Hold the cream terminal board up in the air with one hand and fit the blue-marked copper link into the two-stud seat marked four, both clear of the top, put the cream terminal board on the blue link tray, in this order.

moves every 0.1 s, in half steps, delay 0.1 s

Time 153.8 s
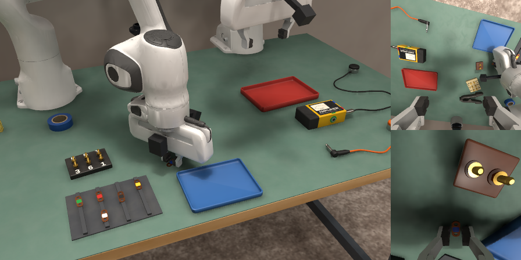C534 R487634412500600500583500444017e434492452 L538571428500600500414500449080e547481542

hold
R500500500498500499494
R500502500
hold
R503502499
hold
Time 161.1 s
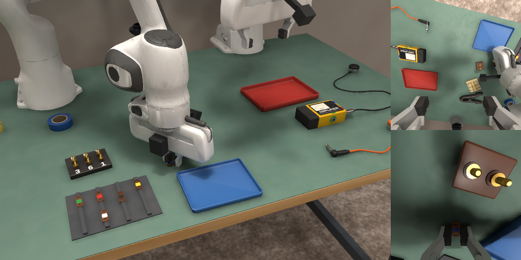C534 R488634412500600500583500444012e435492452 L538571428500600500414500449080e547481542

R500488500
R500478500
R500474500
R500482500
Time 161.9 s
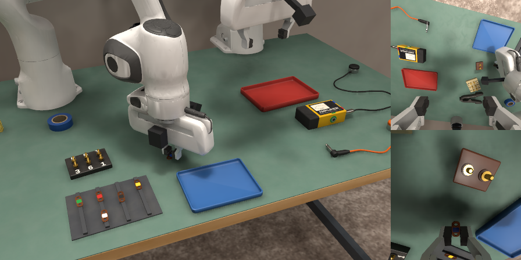C534 R488629412500600500583500444012e432489454 L538571428500600500414500449080e547481542

R491476479500512500500
R484472457500526500500
R477480445501538498500
R473488436501542498500
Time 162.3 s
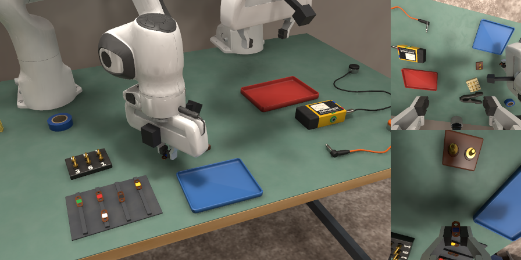C534 R485625405500600500574500433012e430487455 L538571428500600500414500449080e547481542

R472494433500538500500
R471500435500538500500
R473506436501538498500
R477512442501532498500
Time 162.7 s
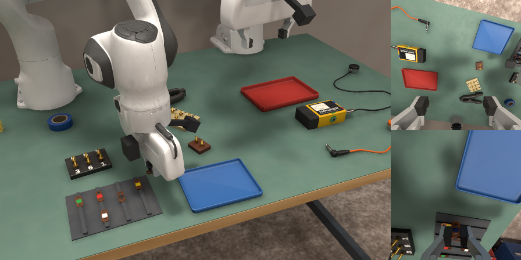C534 R479624391501600500550500413012e428488452 L538571428500600500414500449080e547481542

R477518449500524500500
R487522466500514500500
R492522482
R497522494
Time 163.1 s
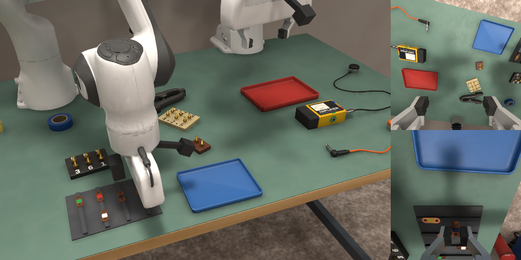C534 R475628382502600501536501407012e429492446 L538571428500600500414500449080e547481542

R499520497
R502516501
R502510501497500501500
hold
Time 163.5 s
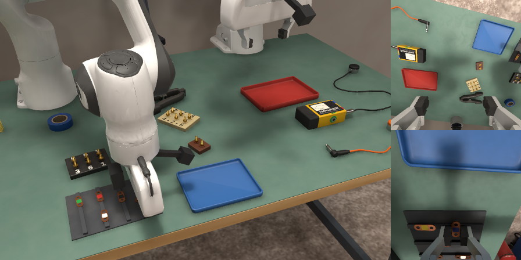C534 R475632381502600501536500407012e430495444 L538571428500600500414500449080e547481542

hold
R498500499
hold
R500500500500500500507
hold
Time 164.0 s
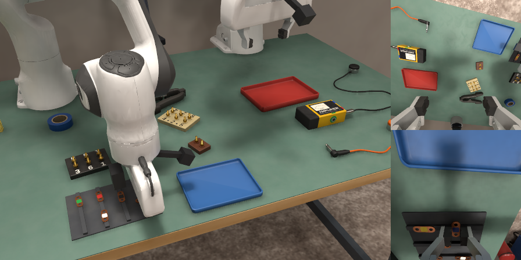C534 R475632381501600500536499407012e431496444 L538571428500600500414500449080e547481542

hold
hold
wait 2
R498492499 L484510509507512504460
R498482499501500498500 L465522520516524509460
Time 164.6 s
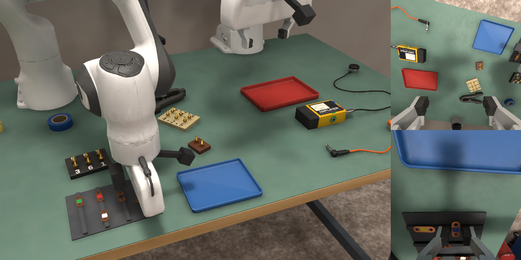C534 R475632381501600500536500407019e431496444 L538571429500600501414500450080e547481542

R500476500503500490500 L447536531524534511460
R500478500508500481500 L437546537530540512460
R498482499512500473500 L428552541534544509460
R500484500515500463500e427496463 L426556544533544506472
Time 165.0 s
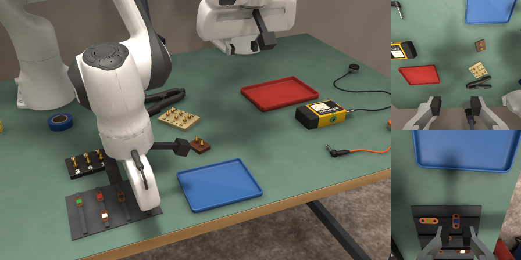C534 R475627381511599504536499407019e426493444 L525579436495598521403500476040e546484537

R500488500517500459500e419504456 L426560544534544505500
R498492499517500459500 L430564542534544500500
R498494499518500458500 L434566539533542497500
R498496499518500458500 L437568537534542496500
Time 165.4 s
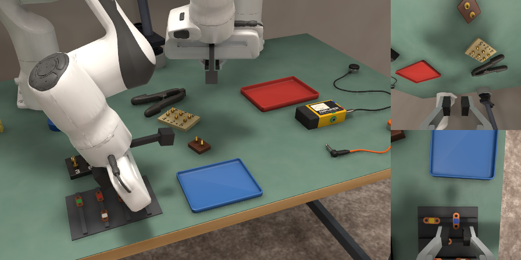C534 R475625381539591515536500407019e411493436 L510593445505589545400500510015e541493527

R498496499516502461500 L449572532534544491500
R501496498514502465500 L458574527533544488500
R499496497508500477500 L468568521529540488500
L479562514525534488500
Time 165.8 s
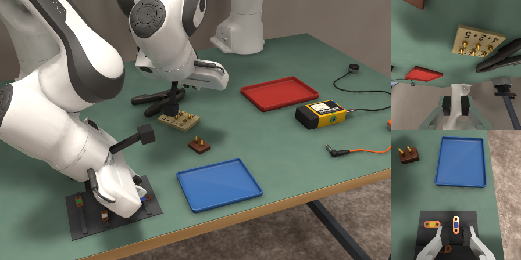C534 R474624381561576523536500407019e396498429 L499608452528575560409500542015e531509515

R502500501 L490548506517526489500
L498538504512520491500
L500518500506512494500
hold
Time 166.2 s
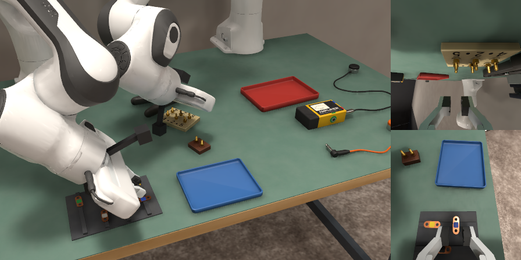C534 R474624381562575524536499407019e394500428 L497618453544565562419500558015e523524511

R500500500
L501500498
L501502498
R498502499 L500512500
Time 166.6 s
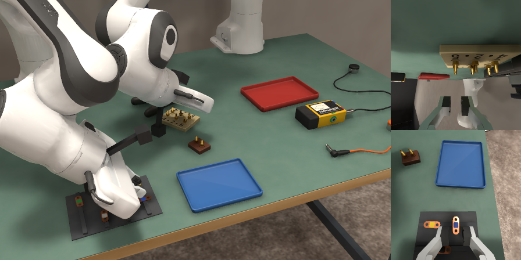C534 R474624381562575524536499407019e394500428 L497618453545564562419500559015e522526510

R498506499 L500524500
R500512500 L500532500
R500516500 L500530500
R500522500 L500528500
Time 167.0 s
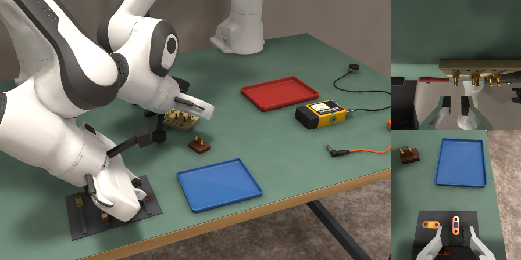C534 R474626381562575524536500407019e394500427 L497623453545564562419500559015e522528510

R500524500 L500526500
R500522500 L500524500
R500516500 L500516500
R502510501 L500510500
